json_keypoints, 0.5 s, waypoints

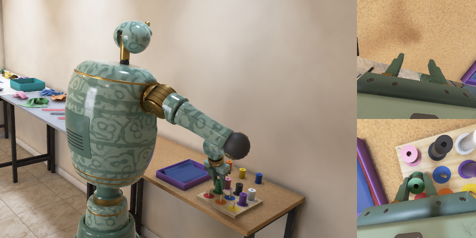R 375 -307 34, 33 0 -94, 0 -100 0, 32. L 395 332 156, 1 -1 -100, 10 -100 1, 60. Base. Camera -836 -1204 754, 69 67 -28, 71 -70 8
{"right": {"points": [335.4, -306.6, 147.6, 375.0, -280.3, 34.3, 374.8, -332.8, 34.2]}, "left": {"points": [394.6, 333.2, 276.5, 399.1, 292.1, 156.9, 391.5, 371.9, 156.0]}, "base": [0.0, 0.0, 0.000]}

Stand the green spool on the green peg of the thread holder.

{"right": {"points": [335.6, -306.5, 137.4, 375.2, -282.7, 24.1, 375.0, -330.2, 24.1]}, "left": {"points": [394.7, 333.3, 276.4, 399.2, 292.2, 156.8, 391.5, 372.0, 155.9]}}
